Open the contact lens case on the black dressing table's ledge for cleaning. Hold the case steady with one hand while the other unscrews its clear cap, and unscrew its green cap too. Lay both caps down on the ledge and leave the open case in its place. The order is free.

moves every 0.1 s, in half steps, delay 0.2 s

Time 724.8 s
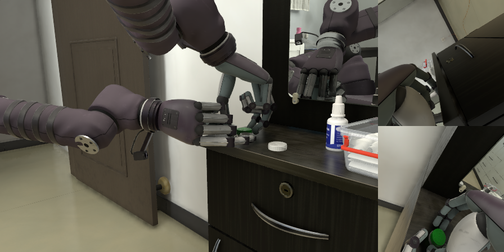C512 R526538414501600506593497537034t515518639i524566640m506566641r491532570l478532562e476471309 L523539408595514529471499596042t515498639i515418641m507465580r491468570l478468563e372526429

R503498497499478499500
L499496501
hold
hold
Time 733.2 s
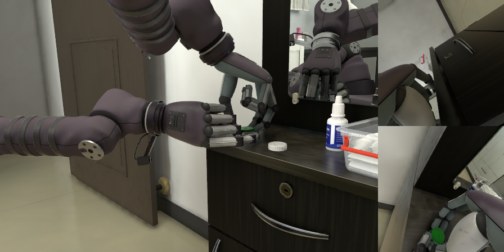C512 R527538414502600504597497522021t516524639i525558640m511561640r491537558l477536551e476472313 L526539408592512536463500593032t515492640i515427640m507462566r491464557l477464552e374537422

hold
hold
hold
Lt501473495i502528491l500500501
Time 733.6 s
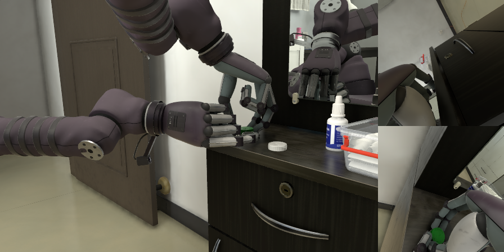C512 R527538414502600504597497522020t515525639i525558640m508562640r491537558l477536551e476472314 L526539408592512536463500593032t515492640i515427640m507462566r491464557l477464552e374538422

L499496501t502469494i503531489
L500496503t502467494i503532489
hold
L501498501l500500499
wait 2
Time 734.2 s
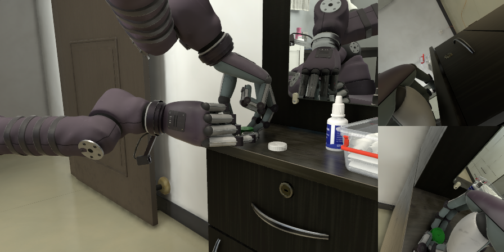C512 R527538414502600504597497522020t515525639i525558640m508562640r491537558l477536551e476472314 L526539409592512537463500593031t515491640i515427640m507462566r491464557l477464552e374537422

hold
R496498499500496500500
R496498499500494500500
R496498499500492500500 L500498503
R496498499500490500500
hold
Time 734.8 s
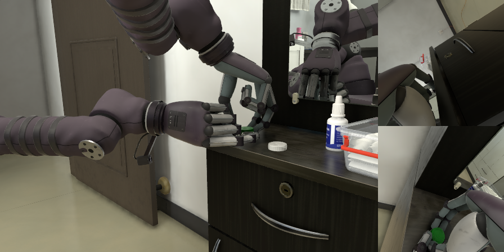C512 R527538414502600504597497524020t516525639i525558640m508562640r491537558l477536551e476472313 L526539409592512537463500593031t515491640i515427640m507462566r491464557l477464552e374537422

hold
hold
hold
Rt502548476 L501498501t503459489i504541483
Lt503456488i504543481
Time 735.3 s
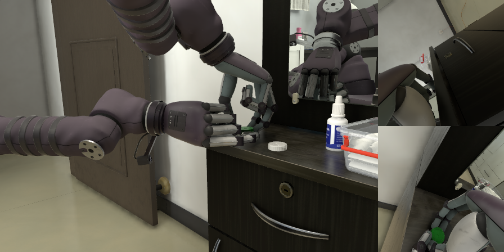C512 R527538414502600504596497527020t516525639i525558640m508562640r491537558l477536551e476472312 L526539409592512537463500593031t515491640i515427640m507462566r491464557l477464552e374537422

L503498503
Li506544481
hold
Rt501547477
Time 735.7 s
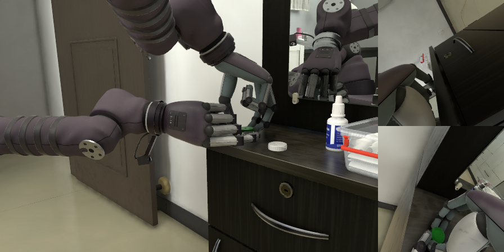C512 R527538414502600504596497527020t516525639i525559640m507562640r491537558l477536551e476472312 L526539409592512537463500593030t516489639i516426640m507462566r491464557l477464552e374537422

hold
hold
R493498499500494500500
R493498499500490500500 Lt502459488i506546480
R496498499500488500500
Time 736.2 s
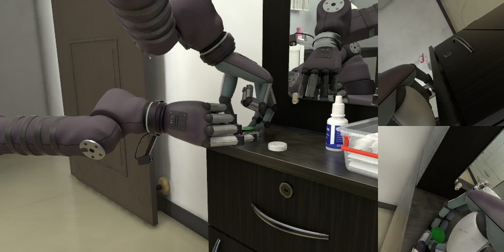C512 R527538414502600504596497527020t516526639i525559640m507562640r491537558l477536551e476472312 L526539409592512537463500593030t516488639i514426640m507462566r491464557l477464552e374537422

R496498499500486500500
hold
hold
Lt500461489i508548480
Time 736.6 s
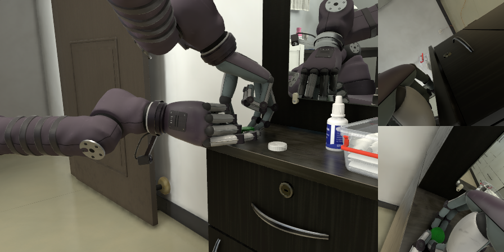C512 R527538414502600504595497532020t517526639i525559640m507562640r491537558l477536551e476472311 L526539409592512537463500593029t516488639i512425640m507462566r491464557l477464552e374537422

Rt499547478i495477489
hold
hold
R494500500500496500500 L500500500t502454485i504554474
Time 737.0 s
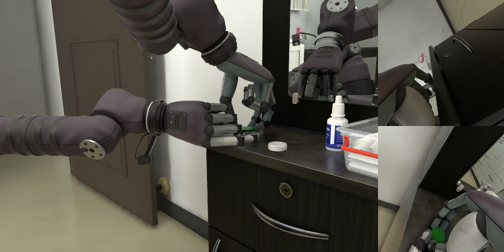C512 R527538413502600504594497533020t517526639i526558640m507562640r491537558l477536551e476471311 L526539409592512537463500593029t515487639i516424640m507462566r491464557l477464552e374537422

R494500500500494500500 Lt503453484i505556472
R494500500500492500500 Lt503452484
R494500500500492500500 Lt504454484i506558471
R494500500500492500500t498546478i493480490
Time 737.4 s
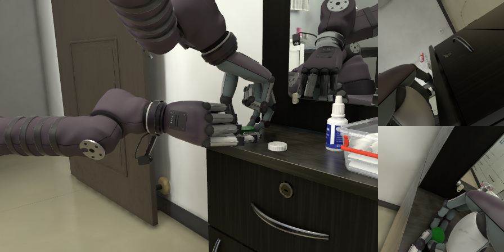C512 R527538413502600504594497534019t517526639i527558640m507562640r491537558l477536551e476471310 L526539409592512537462500593028t514485639i515422640m507462566r491464557l477464552e374538422

Lt504456485
hold
hold
R496500502500494500500i495478489 L500498497
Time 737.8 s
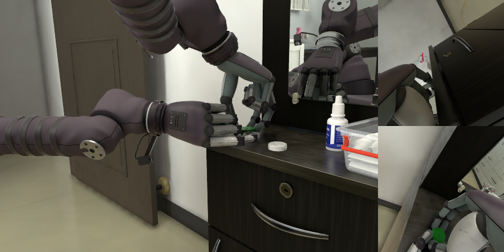C512 R527538413501600504593497537020t516526639i524558640m506562640r491537558l477536551e476471310 L526539409592512537463500593027t514484638i514421639m507462566r491464557l477464552e374537422

R496500502500492500500
R496500502500490500500
R494500500500490500500
R494500500500490500500
hold
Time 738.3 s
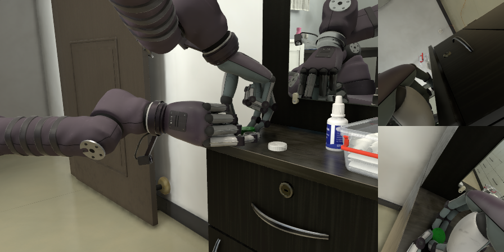C512 R527538413501600504592497539020t516526639i524559640m506562640r491537558l477536551e476471310 L526539410592512537462500593027t514484638i514421639m507462566r491464557l477464552e374537422

Rt497546478i496477489
hold
hold
R496502499 L500500497
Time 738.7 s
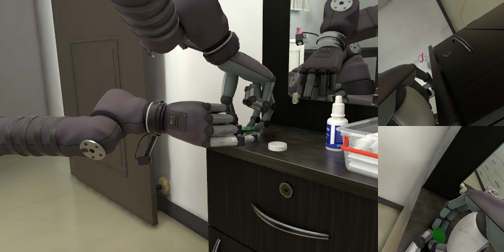C512 R527538413501600504591497541020t516526639i524558640m506563640r491537558l477536551e476471309 L526539410592512537462500593027t514484638i514421639m507462566r491464557l477464552e374538422

L497500497
R499502499500494500500
hold
hold
Rt496546478i496479490
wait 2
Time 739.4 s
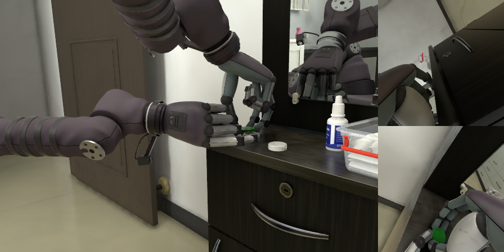C512 R527538413501600503591498542019t516526639i525557639m506562640r491537558l477536551e476471309 L526540410592512537462500593027t514483638i514420639m507462566r491464557l477464552e374538422

L499498499t503459486i507560473
Lt503460487i507559474
L497498500
Li506558475
hold
Lt503461488
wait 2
R498502496501494499500e504510493 L497500500
R500502494501492499500
R500502494501490499500 L496500502
hold
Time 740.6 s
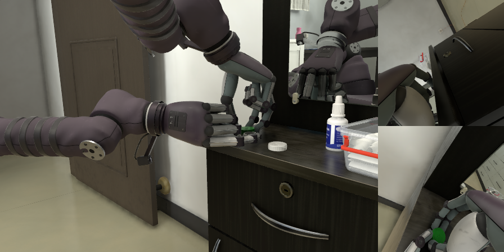C512 R527538413501600504590498542019t516526639i525557639m506562640r491537558l477536551e476472309 L526540410592512537462501593027t514483638i515420639m507462566r491464557l477464552e374538422

hold
L496500502
R500504497500496500500
hold
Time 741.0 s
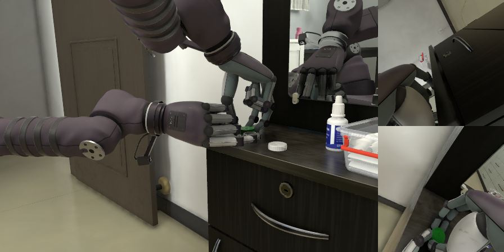C512 R527538413501600504589497545019t515526639i525558640m506562640r491537558l477536551e476472308 L526540410592512537462501593027t514482638i515419639m507462566r491464557l477464552e374538422

hold
hold
R500504497499496499500t498549476i494478490m498470484
R500504497499494499500t498549475i494477489m498470483
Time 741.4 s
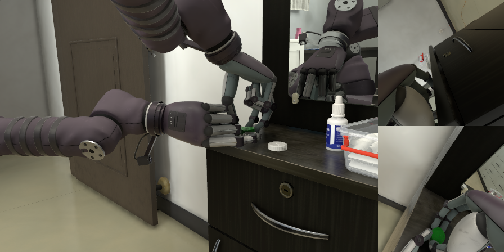C512 R527538413501600504589498546019t515526639i525558640m506562640r491537558l477536551e476472308 L526540410592512537463501593026t514482638i515419639m507462566r491464557l477464552e374538422

R500504497501492499500 Lt504463488i506559476
Rt499549475 Lt504464487
R507498493501496499500t514538478i497481491m496479490 Lt503469487i505548478
R503498494t514533482m496478490 Lt504468487
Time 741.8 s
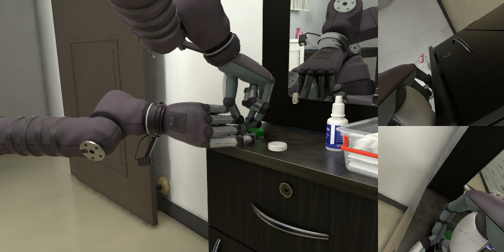C512 R527539413500600504587498548000t506546632i521545634m509551636r491537558l477536551e476473307 L526540409592512536464500593003t515468636i516438637m507462566r491464557l477464552e374537423

Rt508485508i503510507m498500504r500496512l501496511 Lt505468486i505539479
Ri503507506m499497501 Lt504467485i505540478
Ri503505505m499494500r500497510 Lt505467485
Ri501499501m499493499
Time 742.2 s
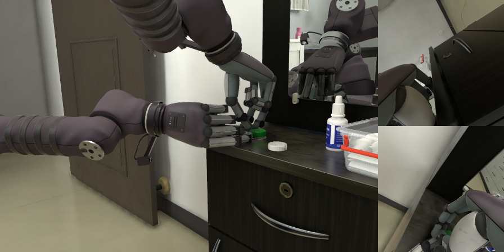C512 R527537413501600505587497549000t509546634i523548639m507554641r491533567l478532560e476472307 L526540409593512536464500593000t515467636i516442638m507462566r491464557l477464552e374536423

R500506494i500496500m499492499
R498502493t508508498i497492496m498488493r500500498l500500499 Li506542476
R498496493t510523490i496486492m498482488r500500496l500500497
R498490493t509522491i496488493
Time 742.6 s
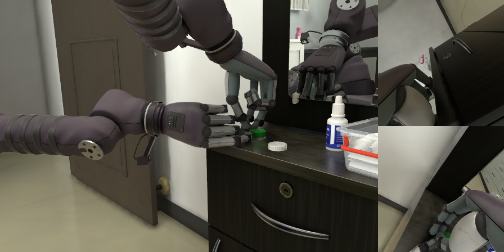C512 R527537414501600505587497550000t508543635i523545640m507551643r491532570l478532562e476472307 L525540409593512536464500593000t515466637i516441638m507462566r491464557l477464552e374536424

R500482494t509516494i499494497m497484490r500500496l500501497
R500476497t507512496i499496499m495486492r500501496l500501497
R503474494499506499500t507508497i500498499m495488493r500500498
R509476490499516499500t507492502i501510502m499499496r500500502l500499501
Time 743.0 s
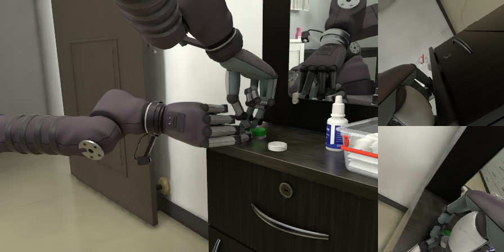C512 R527536413500600504587498550000t509547635i522541637m508553643r491533564l478532558e475471307 L526540409593512536464500593000t512466637i515442638m507462566r491464557l477464552e374536423

R516482485499524499500t506475504i502522503m500512497r500499506l500499505
R520484481499530499500t506469504i503526503m500516498r500500506e499498513
R524488476497534500500t503470502i500519502m500518500r500500504
R516490485499532501500t501486501m499508501l500500501 Lt510467484i505533482
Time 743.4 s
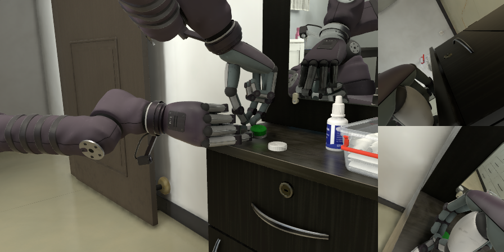C512 R528533412501600504590498543009t514533638i524555639m507558640r491532568l478532561e475470308 L526540409593512535464500593000t511465636i516447635m507462566r491464557l477464552e374536423

R515490487500530500500t500497500m499502500
R512492487500524500500i500501500
R508492491500516500500 Lt511467483
Rt500501500
